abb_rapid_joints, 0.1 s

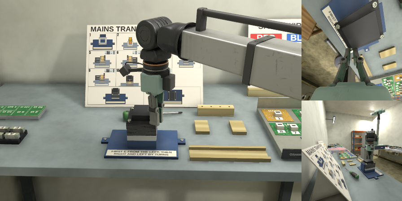R joints 41 93 139 139 0 -92 -17, 602 -488 103, 0 0 -100, -42 -91 0, 8. Torso joints 608. Base. Camera 566 285 505, 6 -91 -41, -100 -6 -2
MoveAbsJ [41.5,92.5,138.6,138.6,-0.1,-92.4,-16.8], vmax, fine, tool0;
g_MoveTo 7.7;
Set_torso [608.1];
Set_base [0.0,0.0,0.0];

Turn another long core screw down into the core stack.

MoveAbsJ [40.9,92.5,139.3,139.3,-0.2,-92.5,22.3], vmax, fine, tool0;
g_MoveTo 0.0;
Set_base [0.1,0.0,0.0];
